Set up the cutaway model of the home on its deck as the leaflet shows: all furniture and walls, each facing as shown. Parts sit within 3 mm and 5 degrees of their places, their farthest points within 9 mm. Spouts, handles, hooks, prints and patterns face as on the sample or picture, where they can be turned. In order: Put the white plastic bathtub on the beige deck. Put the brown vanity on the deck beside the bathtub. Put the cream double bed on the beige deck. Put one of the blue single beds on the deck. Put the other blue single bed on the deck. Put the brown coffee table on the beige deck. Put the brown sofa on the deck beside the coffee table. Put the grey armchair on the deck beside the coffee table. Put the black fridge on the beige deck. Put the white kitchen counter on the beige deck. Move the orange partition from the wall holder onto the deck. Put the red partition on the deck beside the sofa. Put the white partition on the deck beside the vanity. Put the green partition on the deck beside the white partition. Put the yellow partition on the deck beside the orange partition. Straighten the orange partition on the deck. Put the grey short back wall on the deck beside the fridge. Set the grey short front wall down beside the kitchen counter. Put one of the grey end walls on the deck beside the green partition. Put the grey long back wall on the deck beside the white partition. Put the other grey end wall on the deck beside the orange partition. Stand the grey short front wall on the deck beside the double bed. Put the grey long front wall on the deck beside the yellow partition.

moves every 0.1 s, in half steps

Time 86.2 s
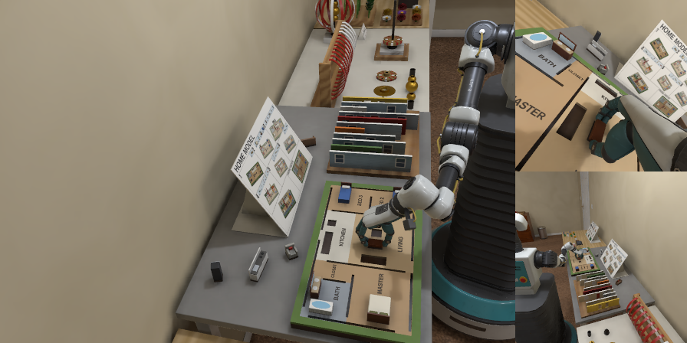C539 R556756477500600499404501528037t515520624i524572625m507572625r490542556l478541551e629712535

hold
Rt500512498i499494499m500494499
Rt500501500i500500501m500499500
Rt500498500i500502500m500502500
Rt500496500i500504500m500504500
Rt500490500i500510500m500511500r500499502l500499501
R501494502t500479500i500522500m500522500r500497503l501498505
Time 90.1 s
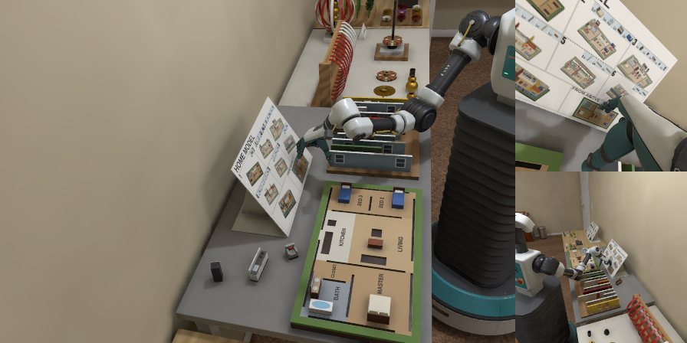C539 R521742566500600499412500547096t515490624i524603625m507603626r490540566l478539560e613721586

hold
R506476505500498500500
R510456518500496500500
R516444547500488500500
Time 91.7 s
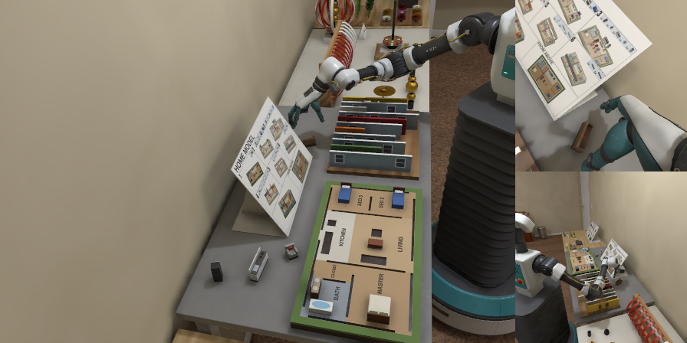C539 R519742620500600500401500486096t515490624i524603625m507603626r490540566l478539560e613710660

R493562505
R500532500
hold
R504500499
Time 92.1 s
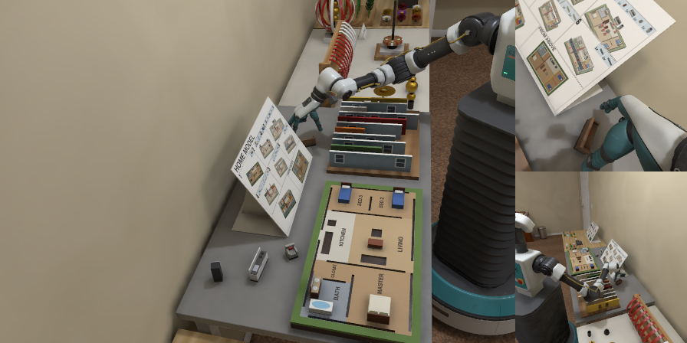C539 R518750621500600500401500484096t515490624i524603625m507603626r490540566l478539560e615714658

hold
hold
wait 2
R501494497
hold
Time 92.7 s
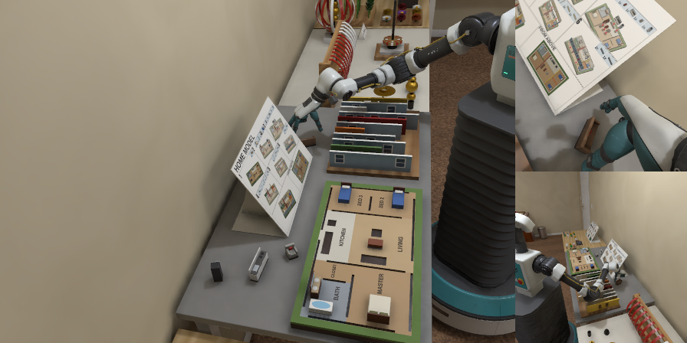C539 R518751620500600500401500484096t515490624i524603625m507603626r490540566l478539560e615714657

hold
hold
R501518502t500507501i500496501m500496500
R501538504i500496501
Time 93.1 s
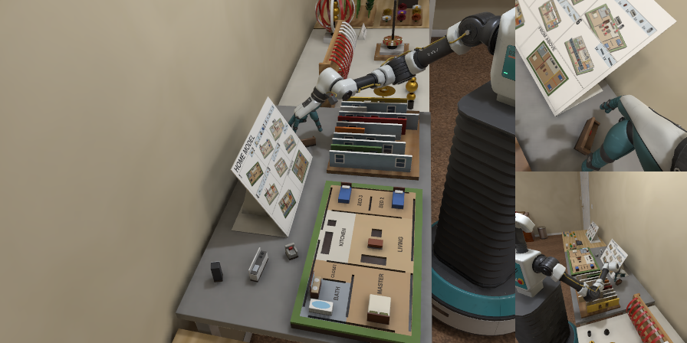C539 R517752620500600500401500484095t515492624i524602626m507602626r490540566l478539560e615715657

R502548503i500497500m500496500
R503540501t500503500i500498500m500496500
R502522499t500503500i500498500m500496500
Rt500503500i500497500m500496500
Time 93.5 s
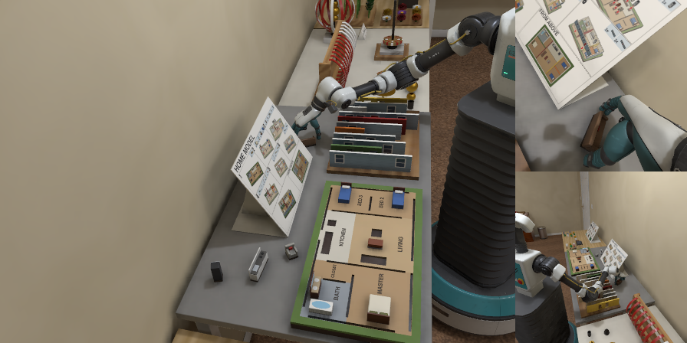C539 R517760621500600500401500484084t515499625i524598626m507597626r490540566l478539560e617719654

Rt500503500m500496500
Rt500503500i500498500m500495500
Rt500503500i500498500m500495500
Rm500495500
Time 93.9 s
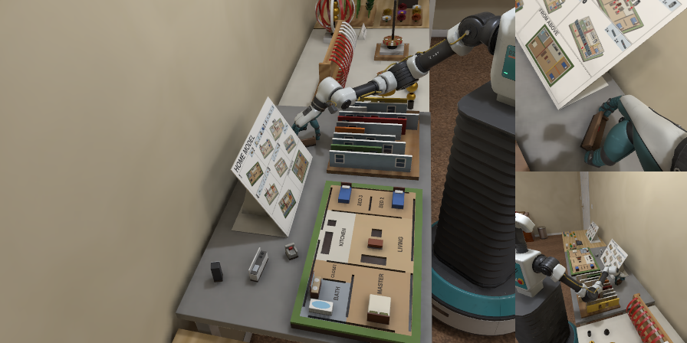C539 R517760621500600500401500484075t515503625i524594626m507591626r490540566l478539560e617719654

Rt500503500i500498500m500495500
Ri500498500m500495500
Rt500503500m500495500
Rt500498500i500498500m500500499
hold
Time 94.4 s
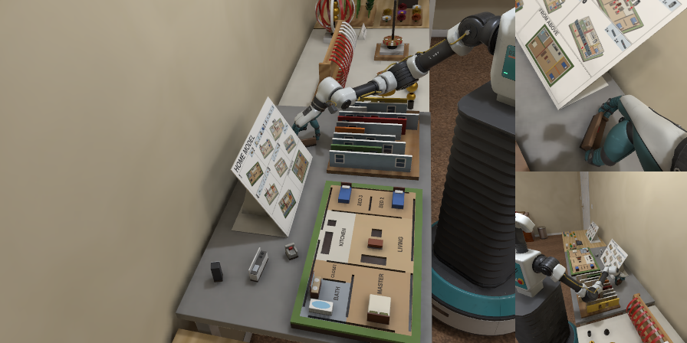C539 R517760621500600500401500484071t515503625i524591626m507587625r490540566l478539560e617719654

Ri500498500m500501500
Rt500498499i500498499
hold
Rt500499500i500497500
Ri500494500
hold
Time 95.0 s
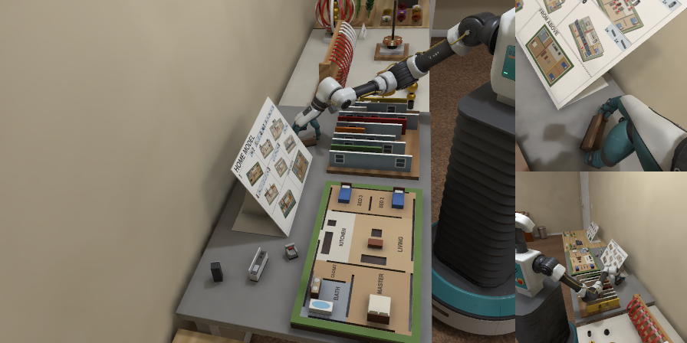C539 R517760621500600500401500484071t515501624i524585625m507588625r490540566l478539560e617719654

Ri500495500
Rt500501500i500499500m500499500
Rt500511500i500496500m500495499r500500499l501501499
Rt501520500i499492500m500491499r500500497l501500497
Rt501524499i499488499m499490498l501500497
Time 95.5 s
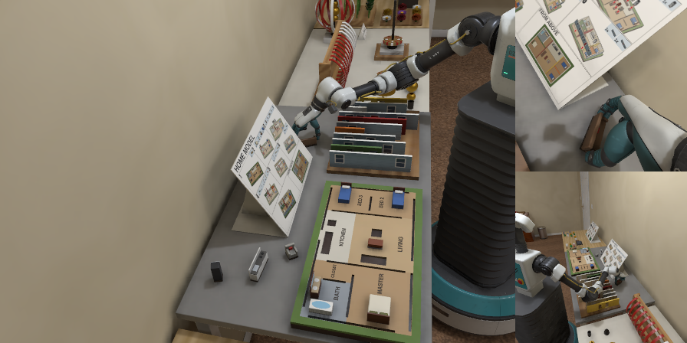C539 R517760621500600500401500484066t515504624i524584625m507585625r490540565l479539558e617719654

R502494499i499487499r500500497l501500497
R503478498500502500500t501524498i499485498m500489498r500500497l501500497
R507458493r500500497
R520436479500508500500r500500497l500500498
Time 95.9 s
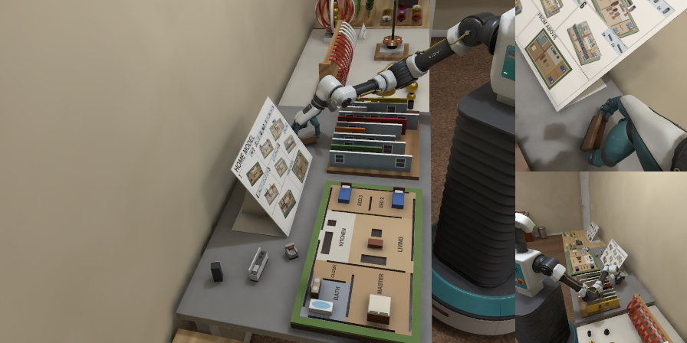C539 R518757620500600500401500485065t515504624i524583625m507584625r490540561l479539555e616717655

R534426464500516500500r500501497l500500498
R545422452500522500500
R549422444500524500500t502525499r500501498l500501498
R551426440502524499500
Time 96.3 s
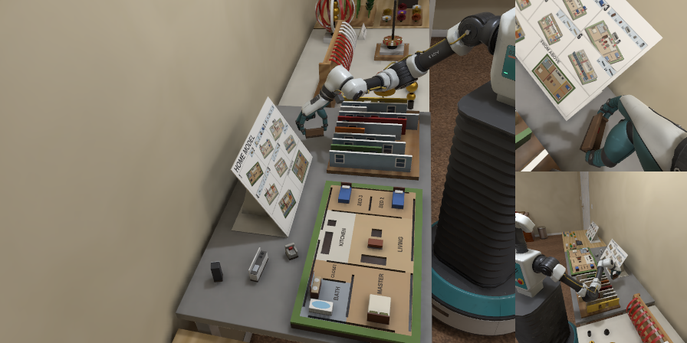C539 R525742612500600500400500498065t514504624i524583625m507584625r490541558l479539552e616719653

R547432445502524499500
R540448455500520500500r499501499l500501499
R527462469500514500500
R515478483
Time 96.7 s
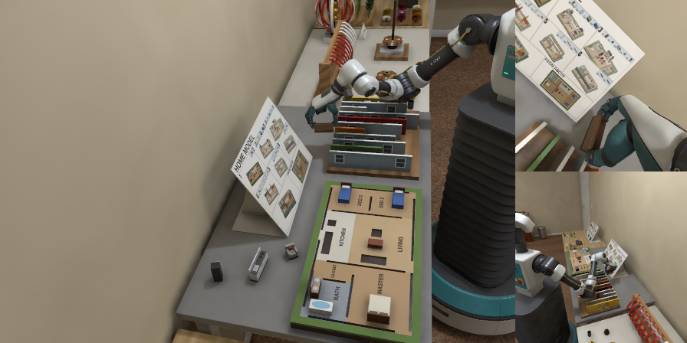C539 R533732603499600500401499512065t515504624i524583625m507584625r490542557l478541551e615725639

Rt503525499r500502499l500501500
hold
hold
hold
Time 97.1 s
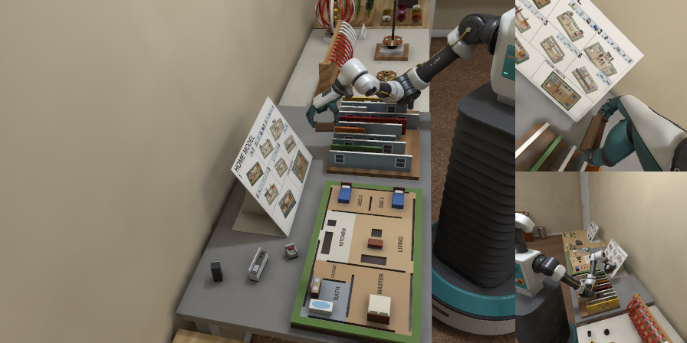C539 R533731602500600500401500513065t516504625i524583625m507583625r490543556l478542551e615725637

R503496498 B501502501
B506507502
B513515504
B520523506
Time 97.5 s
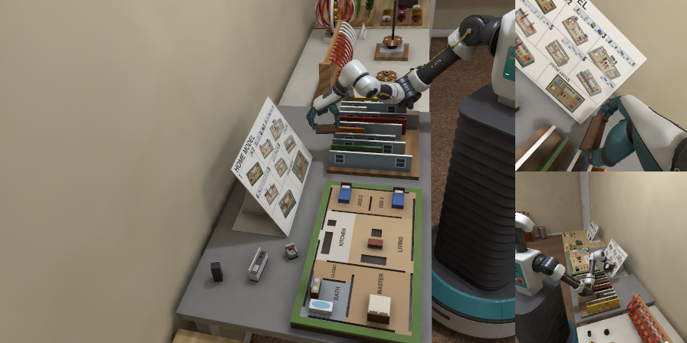C539 R533731597500600500401500512065t516504625i524583625m507583625r490543556l478542551e614726632

B525531508
B531538510
B536544512
B539548514
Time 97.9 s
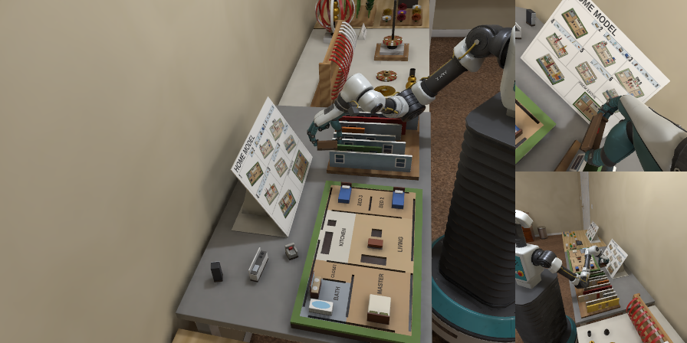C539 R532731569500600500400500509065t516504625i524583625m507583625r490543556l478542551e612726610

B541551515
B544554515
B545554515
Rt501525498 B544554515
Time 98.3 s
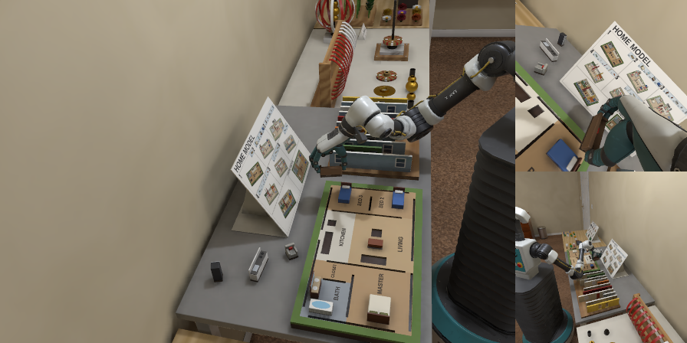C539 R531731532500600500400500505065t516504625i524583625m507583625r490543556l478542551e609726578

B543552514
R503496505 B541551514
R504494499500500500500 B537545513
B533540511
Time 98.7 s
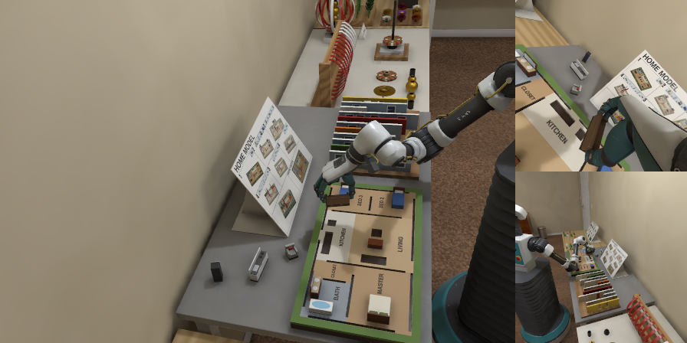C539 R532731499500600501400500501065t515504625i524583625m507583625r490543556l478542551e608725548

B528534509
B523528508
B516520506
R502496503 B510512503
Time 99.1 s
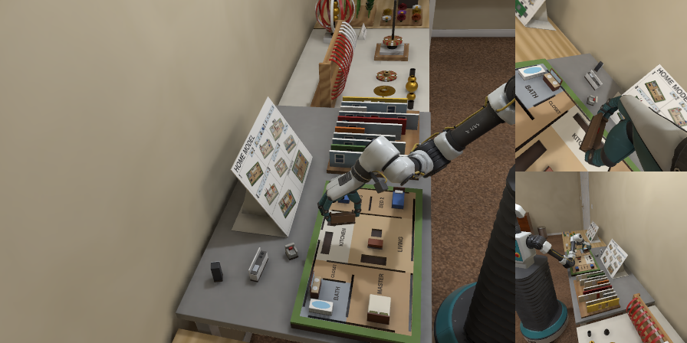C539 R532731482500600501400500499065t515504625i524583625m507583625r490543556l478542551e607725531

hold
hold
hold
hold
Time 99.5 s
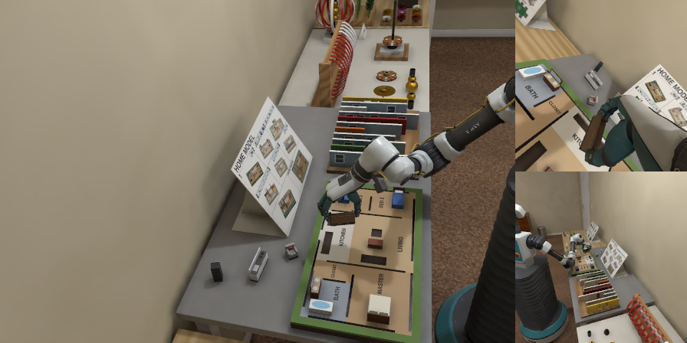C539 R532731483500600500400500499065t515504625i524583625m507583625r490543556l478542551e607725529

hold
hold
hold
hold
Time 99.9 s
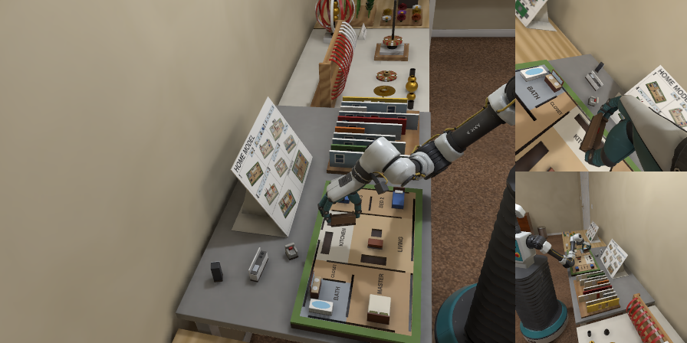C539 R532731482500600500400500499065t515504625i524583625m507583625r490543556l478542551e607725528

hold
R518506487500506500500
R536516471500514500500
R556530451500522500500
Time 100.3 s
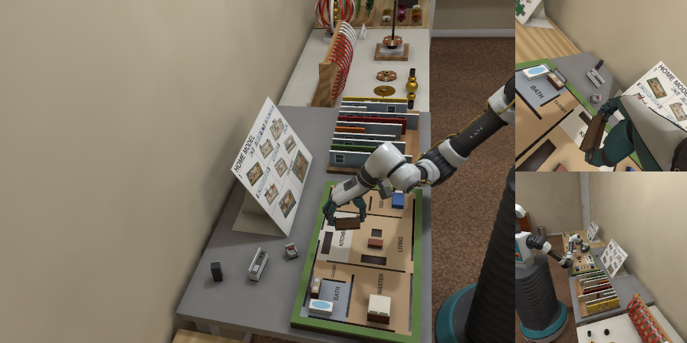C539 R536734479500600500400500505065t515504625i524583625m507583625r490543556l478542551e611729523

R567540442500526500500
R572552438500528500500
R565556443500528500500
R548552460500520500500
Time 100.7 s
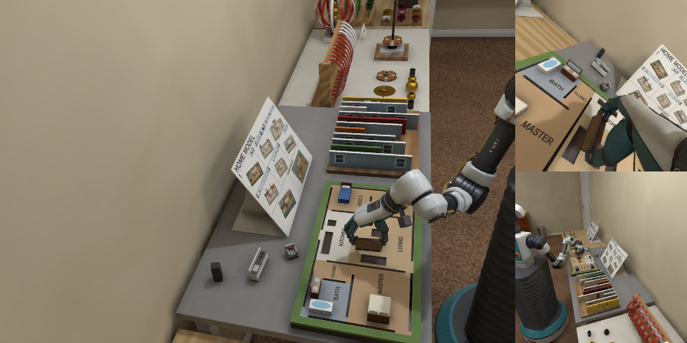C539 R550745466500600500403500524065t515504625i524583625m507583625r490543556l478542551e627738501

R530542477500512500500
R514522493
R506506498
hold
R502496499
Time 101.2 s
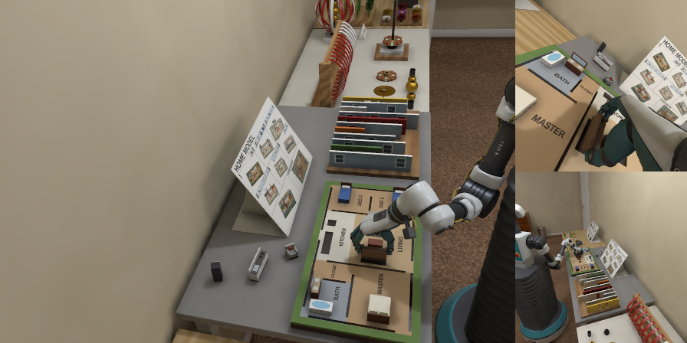C539 R552749465500600500404500527065t515504625i524583625m507583625r490543556l478542551e634740498

hold
R502504499
R501516497499502503500
R501524497
R502524499
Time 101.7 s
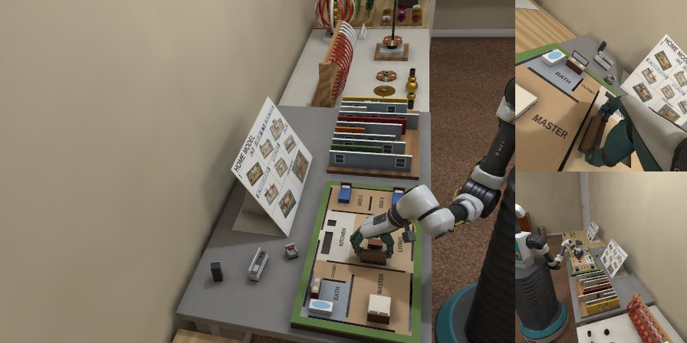C539 R552753464499600500404499528065t515504625i524583625m507583625r490543556l478542551e635740498

R503516501
hold
hold
Rt500519499i499490499m500493499
R502500499501500502500t500506500i500497500m500498500
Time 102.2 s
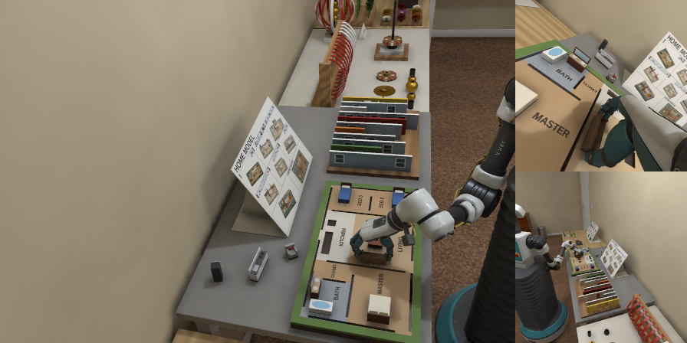C539 R552755464499600499404499528065t515503624i524583625m507583625r490543556l478542551e636741499

Rt500499500i500501500m500501500
Rt500497500i500503500m500503500
Rt500496500i500505500m500505500
R503494501t500493500i500512500m500511500r500498504l500498504
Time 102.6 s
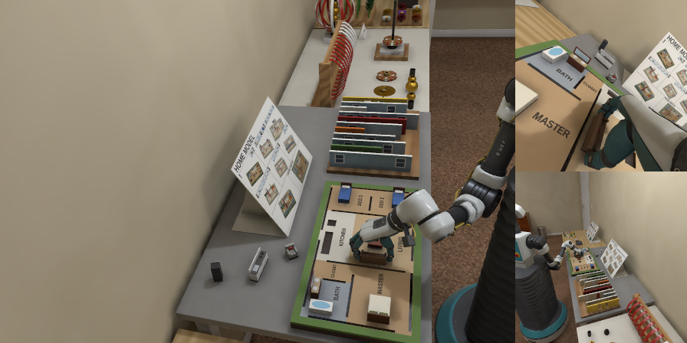C539 R552755464499600500404499528074t515498624i524587625m507588625r490543556l478542551e636741498

R503476501t500497500i500509500m500509500r500499503l500499503
R498458501500498500500t500501500r500498506l501498505
R475442505500492500500t500503500r500499504l501500503
R447442515500484500500t500502500r500500504l500500503
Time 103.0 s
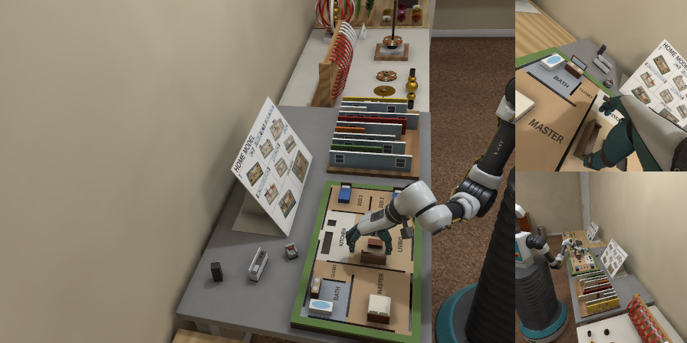C539 R548747465499600500403499524082t515498624i524595625m507595625r490541562l479540556e632739498

R417458524500474500500r500500502l500500502
R397480530500466500500r500500502
R388494531500464500500l501500501
R388498531500464500500r500500502l501500501
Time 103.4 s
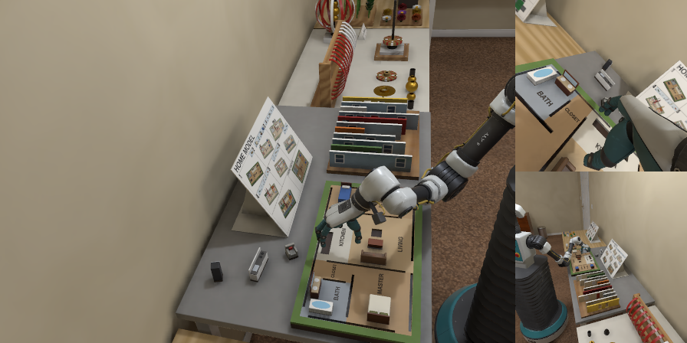C539 R527744471500600500400500502082t515498624i524595625m507595625r490541565l479540558e614732510

R387500530500464500500r500499501
R387500530498464501500r500499501l500499501
R391506529499466503500
R398512529499468503500
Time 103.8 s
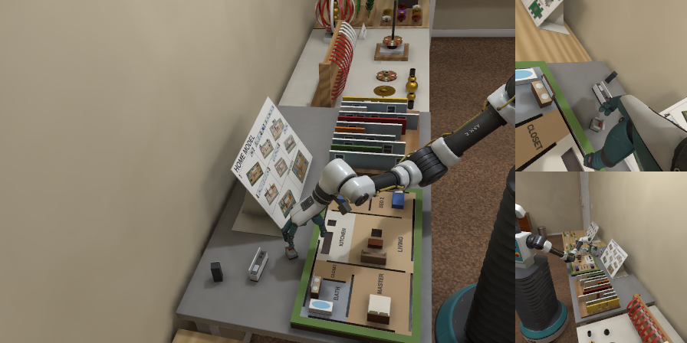C539 R504746477500600500403501477082t515498624i524595625m507595625r490540566l479539559e600720515

R426522522499476503500
R451526514499484503500
R482522505
R496506501
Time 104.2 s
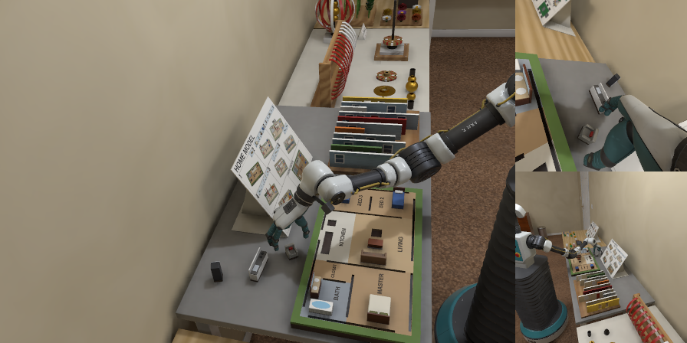C539 R495750480500600500405500467082t515498624i524595625m507595625r490540566l479539559e594713511

hold
hold
R504496499500500500500
R504508499500498500500t500506500i500494500m500494500
R503528498500496500500
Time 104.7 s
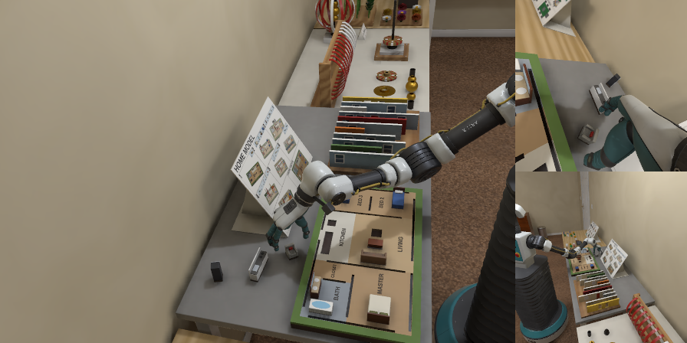C539 R495751480500600500406500467079t515500624i524593625m507594625r490540566l479539559e594713511

R503544498t500506500i500494500m500494500
R503544501500498500500t500506500i500494500m500495500
R503530501t500506500i500494500m500495500
R503512501t500505500i500494500m500495500
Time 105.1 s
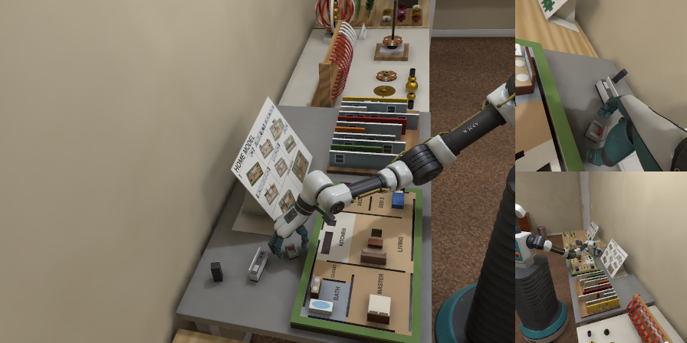C539 R495760480500600500406500465063t515508624i524585625m507586625r490540566l479539559e595714510

Rt500505500i500495500m500495500
Rt500505500i500495500m500495500
Rt500504500i500495500m500495500
Rt500504500i500495500m500496500
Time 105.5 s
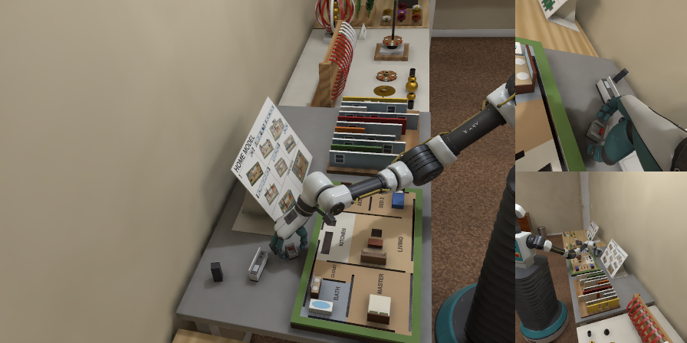C539 R495760480500600500406500465051t515514624i524578625m507580625r490540566l479539559e595714510

Rt500504500i500495500m500496500
Rt500504500i500495500m500496500
Rt500504500i500495500m500496500
Rt500504500i500495500m500496500
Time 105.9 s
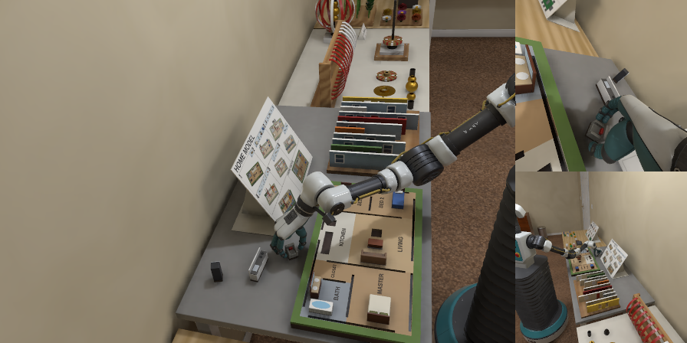C539 R495760480500600500406500465040t515518624i524572625m507575625r490540566l479539559e595714510

Rt500504500i500495500m500496500
Rt500504500i500495500m500496500
Rt500504500i500495500m500496500
Rt500504500i500495500m500496500
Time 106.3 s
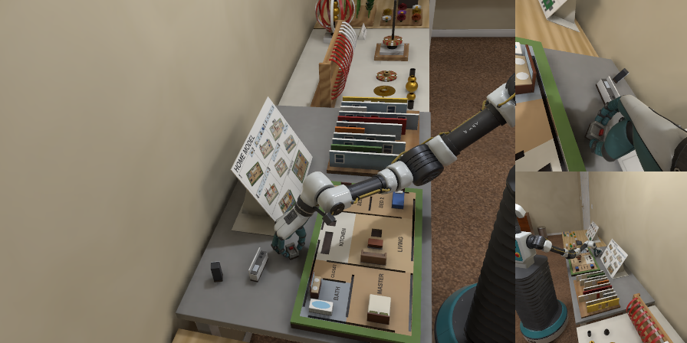C539 R495760480500600500406500465030t515523624i524566625m507570625r490540566l479539559e595714510

Rt500499500i499500500m500496500
Ri500501500m500496501
Rm500496501
Rm500495500
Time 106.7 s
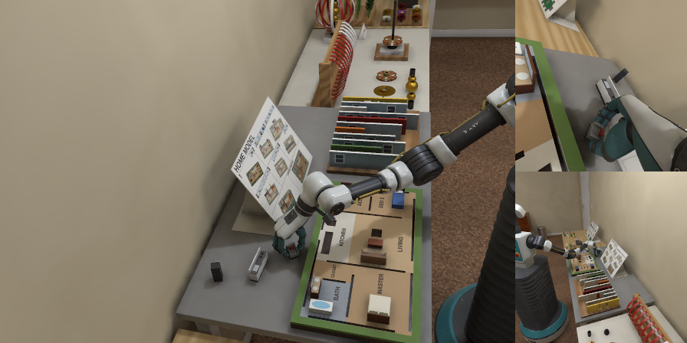C539 R495760480500600500406500465029t515521624i524566626m507565626r490540566l479539559e595714510

Rt500506499i500497499m500498498
Rt501515497i499493498m499495497r500500498l500501498
Rt501523494i498490497m499492496r500500497l501500497
R504496499t501523494i498489497m499490496r500500497l501501497
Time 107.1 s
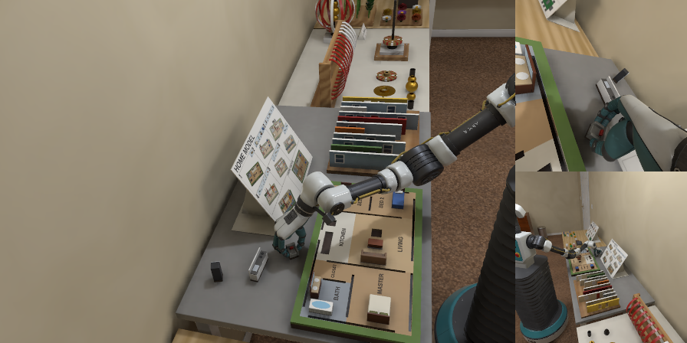C539 R495760480500600500406500465025t515524624i523564625m506564625r490540564l479539558e595714510

R506496501m500489496r500500497l501501497
Rr500500497
Rr500500497l500500498
Rr500500497l500500498
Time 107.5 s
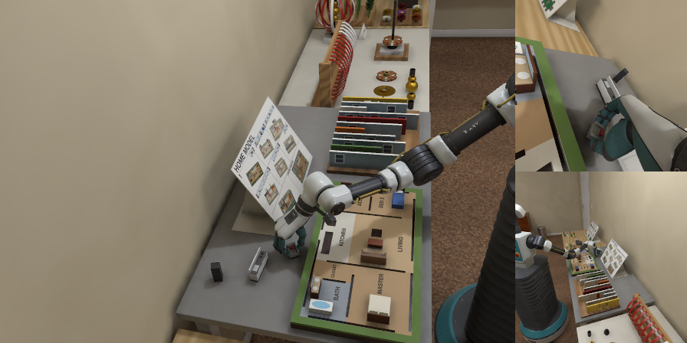C539 R495761480500600500406500465025t515524624i523564625m507564625r490540560l479540554e595714510

hold
R503492501r500501497l500501498
R506476501500502500500
R510456500
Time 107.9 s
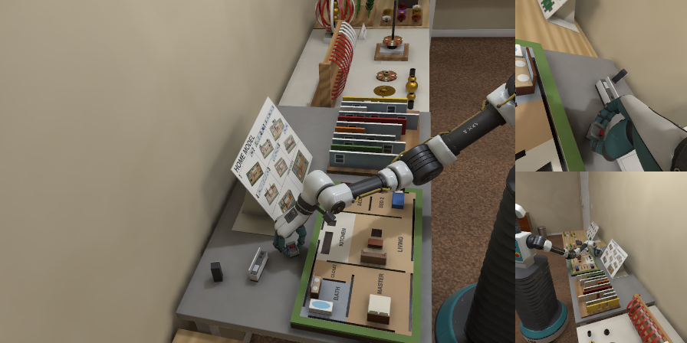C539 R495758480500600500406500466025t515524624i523564625m507564625r490541557l478541552e595714510

R535442505500508500500r499501499l500501499
R563440510500516500500
R587452513500524500500
R601468515500528500500r500502499
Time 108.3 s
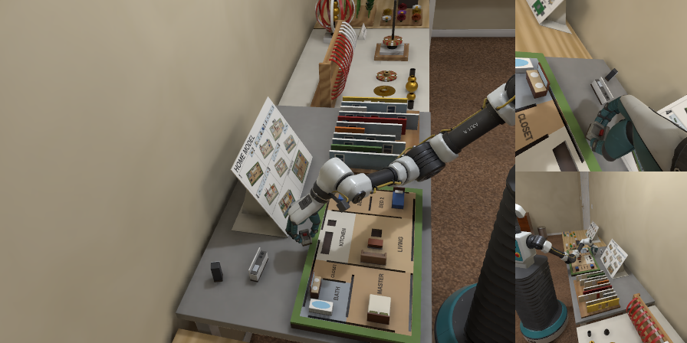C539 R508748482499600500402499478025t515524624i523564625m507564625r490542556l478542551e600720521

R611482516499530498500
R611488516501530497500
R608490515501530497500
R611492516502530499500
